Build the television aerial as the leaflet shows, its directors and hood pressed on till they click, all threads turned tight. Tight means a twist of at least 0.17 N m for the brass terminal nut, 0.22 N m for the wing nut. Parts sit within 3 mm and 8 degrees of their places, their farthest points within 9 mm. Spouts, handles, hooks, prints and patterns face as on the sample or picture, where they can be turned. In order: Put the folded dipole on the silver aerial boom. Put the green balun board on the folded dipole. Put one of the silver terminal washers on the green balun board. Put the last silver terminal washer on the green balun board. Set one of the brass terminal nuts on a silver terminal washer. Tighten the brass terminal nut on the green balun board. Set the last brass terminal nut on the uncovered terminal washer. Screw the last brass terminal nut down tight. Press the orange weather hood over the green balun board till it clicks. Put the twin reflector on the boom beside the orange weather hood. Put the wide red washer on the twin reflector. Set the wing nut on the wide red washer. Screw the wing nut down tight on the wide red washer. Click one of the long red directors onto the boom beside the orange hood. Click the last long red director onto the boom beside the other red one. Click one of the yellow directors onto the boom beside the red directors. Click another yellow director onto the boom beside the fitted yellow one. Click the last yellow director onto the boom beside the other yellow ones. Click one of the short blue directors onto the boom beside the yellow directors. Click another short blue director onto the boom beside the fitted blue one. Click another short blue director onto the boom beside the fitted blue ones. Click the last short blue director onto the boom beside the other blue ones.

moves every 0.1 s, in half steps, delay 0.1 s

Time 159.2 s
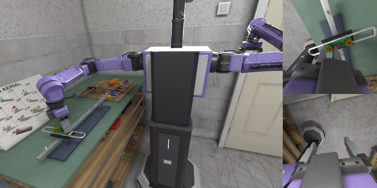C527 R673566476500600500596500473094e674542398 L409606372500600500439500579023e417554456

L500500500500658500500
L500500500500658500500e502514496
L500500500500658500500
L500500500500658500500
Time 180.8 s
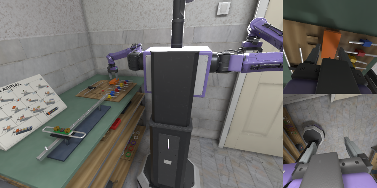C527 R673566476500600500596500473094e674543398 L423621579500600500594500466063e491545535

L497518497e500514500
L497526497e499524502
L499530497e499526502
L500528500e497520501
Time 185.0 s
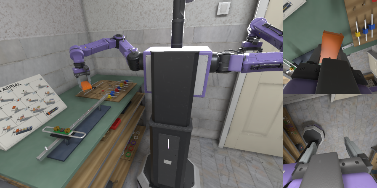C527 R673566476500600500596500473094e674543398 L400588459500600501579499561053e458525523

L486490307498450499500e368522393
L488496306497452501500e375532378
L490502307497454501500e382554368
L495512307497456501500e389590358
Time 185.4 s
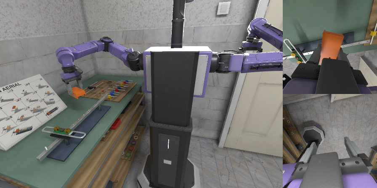C527 R673566476500600500596500473094e674543398 L398586430500600501560499580053e437528507

L498520308496458498500e400622343
L502532310496460498500
Re498500499 L506540312498464499500e447614325
L512548328499468502500e468582337
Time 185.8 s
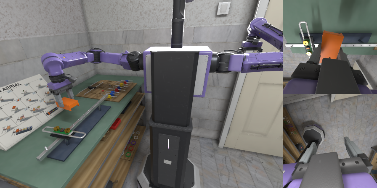C527 R672566476500600500596500473094e674543398 L398590401501600500541499591053e421543484

L514552346499472502500e487552358
L514546381498480504500e498532392
L511538417498486504500e502522422
L506526452
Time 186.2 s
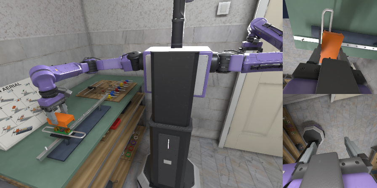C527 R673566475500600500596500473094e674543398 L400597378501600501528499596053e417554461

hold
hold
hold
hold
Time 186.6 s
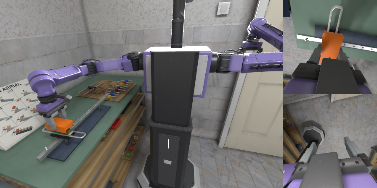C527 R673566476500600500596500473094e674543398 L401600374500600500526500597053e418556456

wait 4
L500500500500498500500
L502504501
L502508501498498499500
L502512501
L500514500
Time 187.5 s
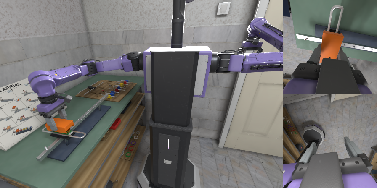C527 R673566476500600500596500473094e674543398 L401601374500600500525500597053e418556456

L500514500
L500514500
L500514500
L500516500
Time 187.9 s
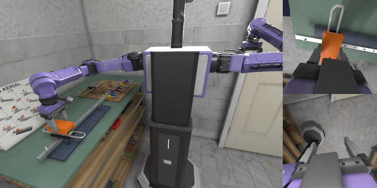C527 R673566476500600500596500473094e674543398 L401603374500600499525501597053e418556456

L500516500
L500516500
L500514500
L500514500
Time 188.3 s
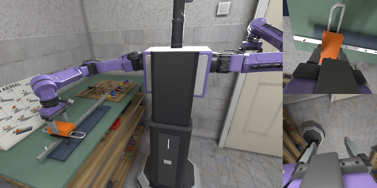C527 R673566476500600500596500473094e674543398 L401606374500600499525501597053e418557456

L500514500
L500516500
L500516500
L500516500
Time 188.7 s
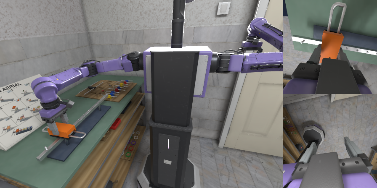C527 R673566476500600500596500473094e674543398 L401608374500600499525501597053e418557457

L500518500
L500522500
L500526500
L500532500
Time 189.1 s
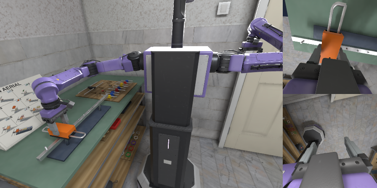C527 R673566476500600500596500473094e674543398 L401608374499600499525501597053e418557457

L500536500
L500538500
L496502498
L498502499
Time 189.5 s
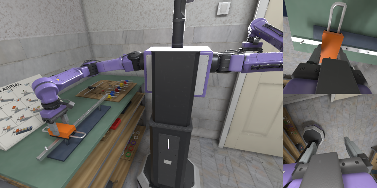C527 R673566476500600500596500473094e674543398 L401608374499600499525501597053e418557456

hold
hold
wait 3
L501500498
L501496498
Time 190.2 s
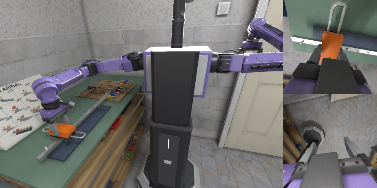C527 R673566476500600500596500473094e674543398 L401608374500600499525501597053e418557457

hold
hold
hold
hold
L500498500501498498512
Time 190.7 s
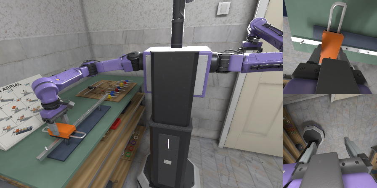C527 R673566476500600500596500473094e674543398 L401608374500600499525501597053e418557457

hold
L500500500
hold
hold
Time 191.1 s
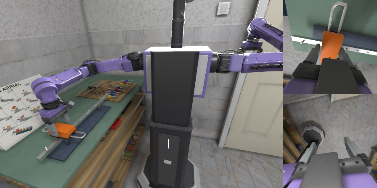C527 R673566476500600500596500473094e674543398 L401608374500600500525500597065e418557456

hold
L500480500
L500460504
L496442523
L493438550500502500476
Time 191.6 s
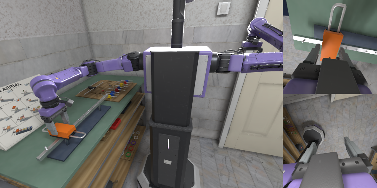C527 R673566476500600500596500473094e674543398 L401605374500600500524500597065e418556456

L487446593
L480456633
L475470664
L472480680
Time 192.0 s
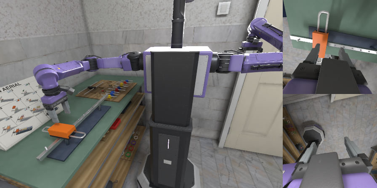C527 R673566475500600500596500473094e674543398 L398597388500600499525501597050e417552467

L473490687503502499500e551444659
L472498689e567440653
L472504689503504499500e578446643
L472510689e587456629
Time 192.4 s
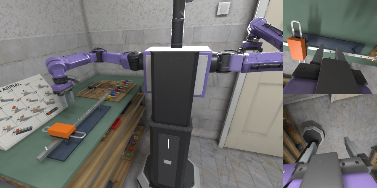C527 R673566476500600500596500473094e674543398 L394595416500600499526501597041e423544492

L472512689e591470615
L473516687500504500500
L473518687
L473522687500504500500
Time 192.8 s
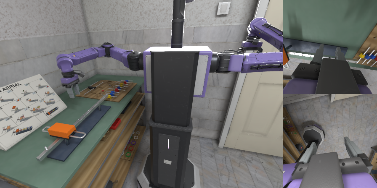C527 R673566476500600500596500473094e674543398 L389597445500600499528501596041e437538511

L471524686e584488562
L472526685503504499500e576496552
L472528685e565500540
L472530685503504499500e556500532
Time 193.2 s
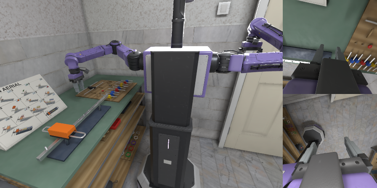C527 R673566476500600500596500473094e674543398 L384600474500600499529501596041e451536522

L472534685502504501500e544504524
L473536683e533510519
L473540683e518516513
L473542683502502501500e506522507
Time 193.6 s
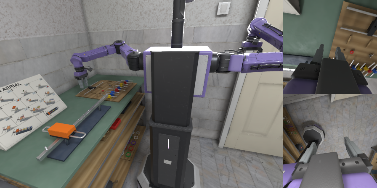C527 R673566476500600500596500473094e674543398 L380606502500600499531500595041e458537527

L471548682502504501500e493532501
L471552678e476536494
L475554664e464540488
L477554643e455544482
